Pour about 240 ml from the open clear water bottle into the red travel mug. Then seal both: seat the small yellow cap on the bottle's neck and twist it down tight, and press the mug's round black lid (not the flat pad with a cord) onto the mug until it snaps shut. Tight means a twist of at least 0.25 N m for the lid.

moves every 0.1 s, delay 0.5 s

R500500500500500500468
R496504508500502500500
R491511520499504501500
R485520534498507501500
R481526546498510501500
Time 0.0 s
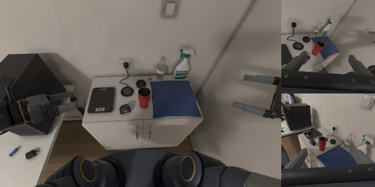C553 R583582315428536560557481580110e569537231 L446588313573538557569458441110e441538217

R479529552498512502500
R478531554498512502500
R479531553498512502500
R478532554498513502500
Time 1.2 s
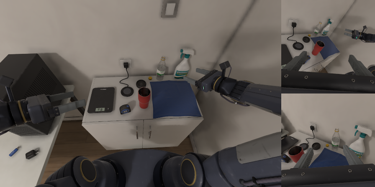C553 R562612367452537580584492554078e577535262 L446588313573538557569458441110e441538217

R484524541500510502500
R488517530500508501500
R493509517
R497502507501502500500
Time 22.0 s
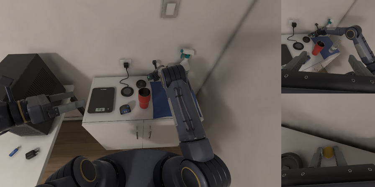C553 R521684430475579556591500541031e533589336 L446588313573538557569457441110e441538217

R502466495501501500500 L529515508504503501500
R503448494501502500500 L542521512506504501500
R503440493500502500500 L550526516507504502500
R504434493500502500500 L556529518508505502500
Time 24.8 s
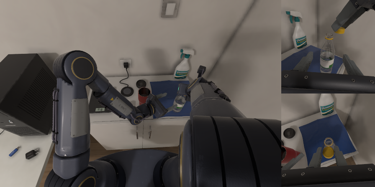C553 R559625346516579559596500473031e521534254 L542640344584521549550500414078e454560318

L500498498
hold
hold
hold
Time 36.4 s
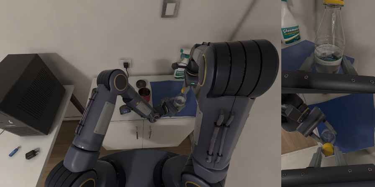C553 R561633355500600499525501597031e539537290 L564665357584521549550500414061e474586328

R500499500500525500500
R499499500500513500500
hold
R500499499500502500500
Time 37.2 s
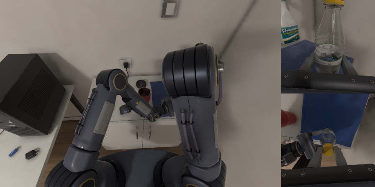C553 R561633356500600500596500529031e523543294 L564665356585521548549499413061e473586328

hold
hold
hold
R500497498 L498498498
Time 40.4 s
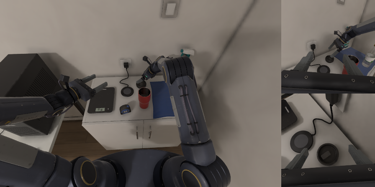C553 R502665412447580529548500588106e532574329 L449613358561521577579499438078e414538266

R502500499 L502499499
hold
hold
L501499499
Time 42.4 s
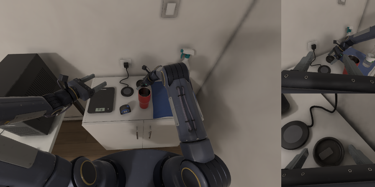C553 R501683410447580528546500589106e533585334 L449613358560521577579499438078e414538266

R501499499500500500490
R501499499500500500490
R501499499500500500490
hold
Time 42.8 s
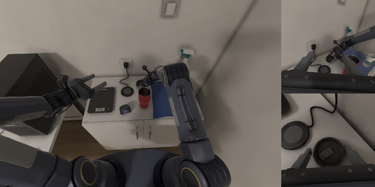C553 R500683410446579528546500589081e533585334 L449613358560521577579499438078e413538266

hold
hold
hold
R500486498500501500500
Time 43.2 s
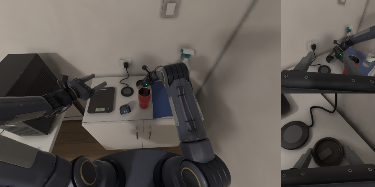C553 R501683410446580528546500589080e533585334 L449613358560521577579499438078e414538266

R501470496500502500500
R501455495500502499500
R501447493500503500500
R502443490500504500500e494462475
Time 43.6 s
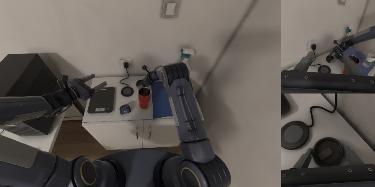C553 R501683410446580528546500589080e533585334 L449613358560521577579499438078e414538266

R503443486500506500500
R505449474500510500500
R507460462500513500500
R509474451500516500500
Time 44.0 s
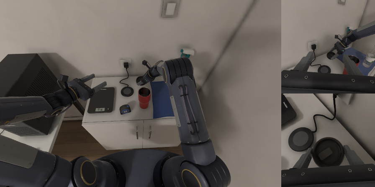C553 R501669409448580530549500587080e533576330 L449613358560521577579499438078e414538266

R510486445499519500500
R511493443499520500500 L501499499500499501500
R512495441499520500500
R512497444500519499500
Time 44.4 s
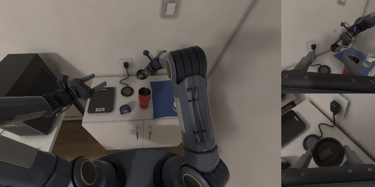C553 R502646400451579536559499581080e531557317 L449613358561521577579499438078e414538266

R511497447500518499500
R508498460500514500500
R506499472500510500500
R504500485
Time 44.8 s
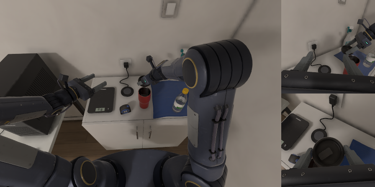C553 R506640377463579548579500561080e534540295 L449613359560521577579500439078e414538266

hold
hold
hold
R496501510499501500500
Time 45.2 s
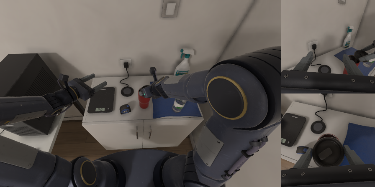C553 R510638358475579556591500541080e538533277 L449613359560521577579500439078e414538266

R492503520
R490505523
R492505521
R496507513
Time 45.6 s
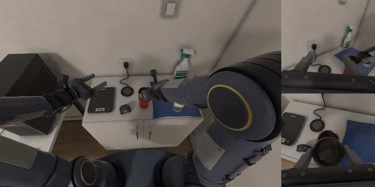C553 R510639355477580556592500539080e536532273 L449613359560521577579500439078e414538266

R499508505
R500507500
R501505499
R501505499
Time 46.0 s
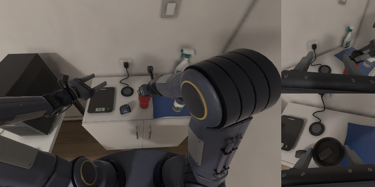C553 R507640364478580555593500538080e529535278 L449613359560521577579500439078e414538266

R501505499
hold
R500500498
hold
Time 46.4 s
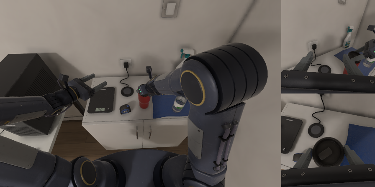C553 R506644366477580555593500538080e530536285 L449613359560521577579500439078e414538266

hold
R501504499
R501507499e522504517
R502509499e523505519
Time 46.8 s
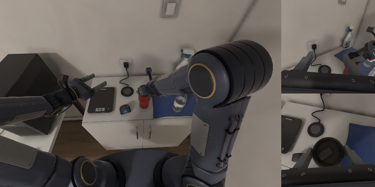C553 R506646366477580555593500538080e535537288 L449613359560521577579500439078e414538266

R501511499e518507518
Re511507514 L500500500
hold
R501510498
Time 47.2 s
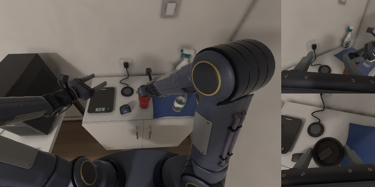C553 R506646366477580556593500537080e537537290 L449613359560521577579500439078e414538266

hold
hold
R501506498
R501503498
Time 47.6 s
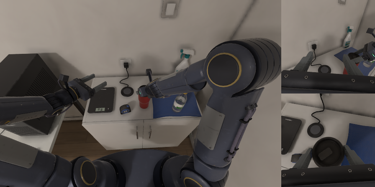C553 R506647367477579557593500537081e545538295 L449613359560521577579500439078e413538267

R501501498498500499500
R501498499e472497487
R501497499e480498490
Re492499495
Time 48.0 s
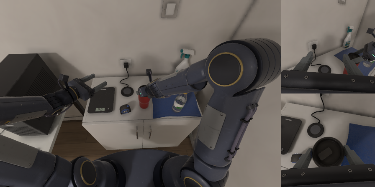C553 R506647367477579557593500537080e546538295 L449613359560521577579500439078e414538267

hold
R501497499
hold
hold
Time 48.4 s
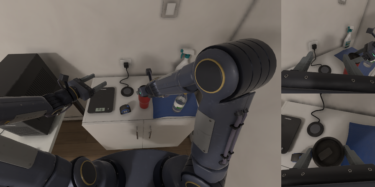C553 R506647366478580555593500537080e538537291 L449613359560521577579500439078e414538266

hold
R501499499
R501500499501500500524
hold
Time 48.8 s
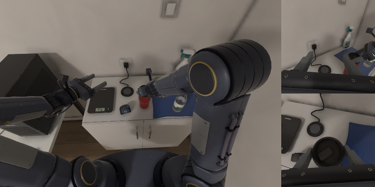C553 R506647366478580555593500537080e535537289 L449613359560521577579500439078e414538266

hold
hold
R500499498
hold
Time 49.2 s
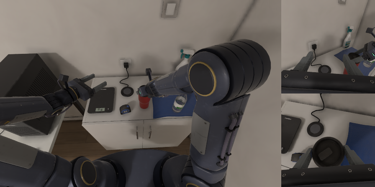C553 R506647366478580555593500537080e535537289 L449613359560521577579500439078e414538266

R501499498
R502493495e476497482
R504486491e464495468
R504480488e471495465
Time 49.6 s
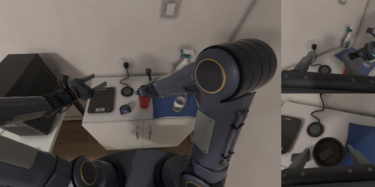C553 R506647366478580556593500537103e539537291 L449613359560521577579500439078e414538266

R507475484
R510469479
R512463472
R514460467
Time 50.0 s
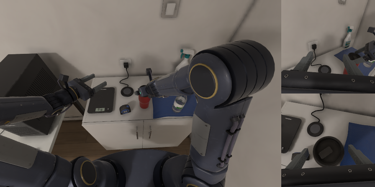C553 R506645365478580556593500537104e535536288 L449613359560521577579500439078e414538266

R516460464
R516462465
R513470472
R509477479
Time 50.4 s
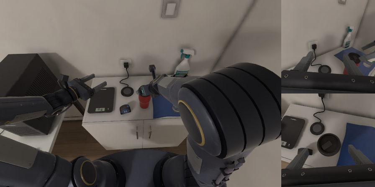C553 R509633357478580556593500537104e526534270 L449613359560521577579500439078e414538266

R505488488
hold
R502500500
hold
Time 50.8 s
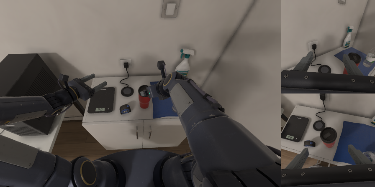C553 R515616343477580556593500537104e525534243 L449613359560521577579500439078e414538267

hold
hold
hold
hold
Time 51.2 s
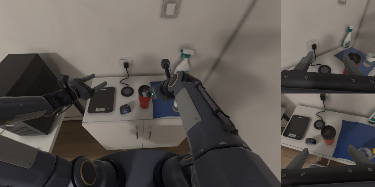C553 R517612339478580556593500537104e524537233 L449613359560521577579500439078e414538267

hold
hold
hold
hold
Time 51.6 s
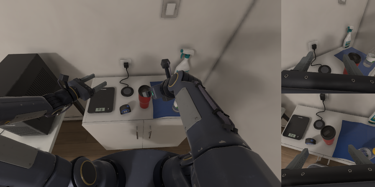C553 R517612339478580556593500537104e524537233 L449613359560521577579500439078e414538267

hold
hold
hold
hold
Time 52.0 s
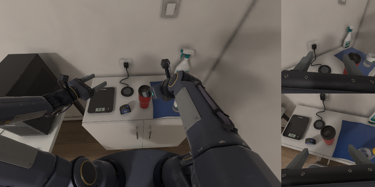C553 R517612339478580556593500537104e524537233 L449613359560521577579500439078e414538267

hold
hold
hold
hold
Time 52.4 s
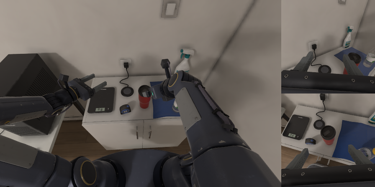C553 R517612339478580556593500537104e524537233 L449613359560521577579500439078e414538267

hold
hold
hold
hold
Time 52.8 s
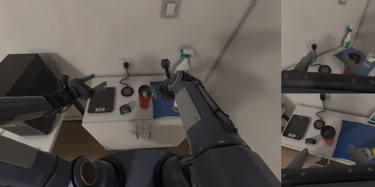C553 R517612339478580556593500537104e524537233 L449613359560521577579500439078e414538267

done
